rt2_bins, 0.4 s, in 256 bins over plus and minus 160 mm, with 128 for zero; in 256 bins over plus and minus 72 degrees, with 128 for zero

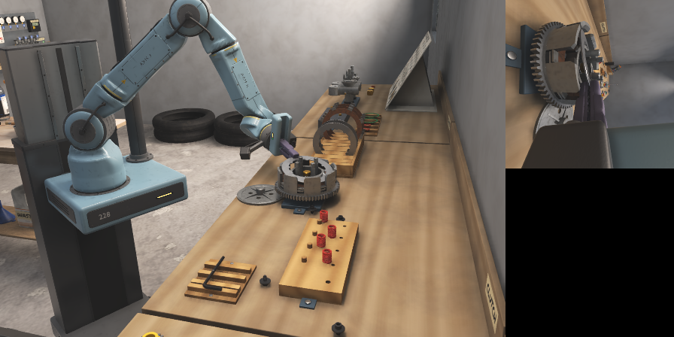R 540 305 87, 95 -24 -22, 21 -4 98, 1. Base. Camera 1305 -438 460, -73 59 -35, 64 77 -5

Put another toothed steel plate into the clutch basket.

0 128 128 128 128 128 128 196 128 128 128
